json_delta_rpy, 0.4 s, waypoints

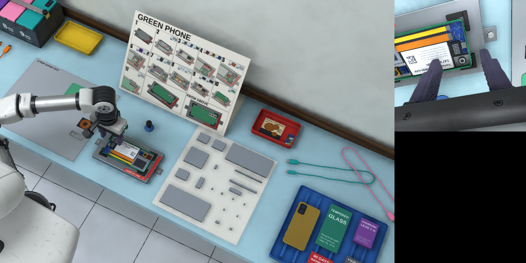R 641 17 58, -1 -1 -100, -1 100 -1, 53. Base. Camera -40 -593 1627, 46 21 -86, 47 -88 4

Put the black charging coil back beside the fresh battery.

{"arm": {"position": {"x": 22.6, "y": 115.7, "z": -11.7}, "rotation": {"roll": 0.2, "pitch": 0.0, "yaw": 0.1}, "grip": 0.51}, "base": {"forward": 0.0, "left": -0.1, "turn_left": 0.0}}
